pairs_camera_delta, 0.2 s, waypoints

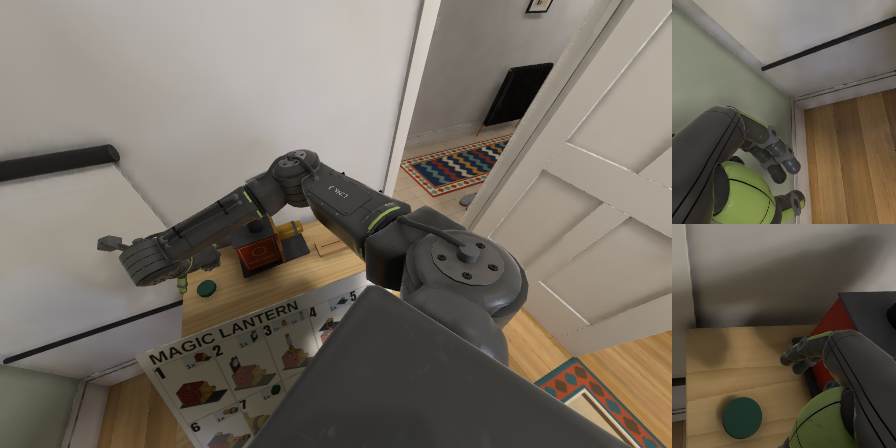R -362 124 587, -29 68 67, 20 -64 74, 91, tips 15 -6 124, 24 100 126, 6 100 125, -10 40 66, -21 39 59. L -592 418 194, 13 75 65, 72 38 -58, 13, tips 15 -33 124, 24 -61 125, 6 -60 125, -10 -40 66, -22 -39 60. Base. Head -52 47. Camera 1413, 0 -67 -74

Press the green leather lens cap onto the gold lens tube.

R: position x=-11 y=+21 z=+26 rotation rx=+4.4 ry=-0.3 rz=-4.3 grip=-1 thumb thumb_x=+0 thumb_y=+0 thumb_z=+0 middle middle_x=+0 middle_y=+0 middle_z=+0 ring ring_x=+0 ring_y=+0 ring_z=+0 little little_x=+1 little_y=+0 little_z=+0 | L: position x=+0 y=+0 z=+0 rotation rx=-0.1 ry=+0.0 rz=+0.0 grip=+1 thumb thumb_x=+0 thumb_y=+0 thumb_z=+0 index index_x=+0 index_y=-1 index_z=+0 middle middle_x=+0 middle_y=+0 middle_z=+0 ring ring_x=+0 ring_y=+0 ring_z=+0 little little_x=+0 little_y=+0 little_z=+0 | base forward=+0 left=+0 turn_left=+0.0
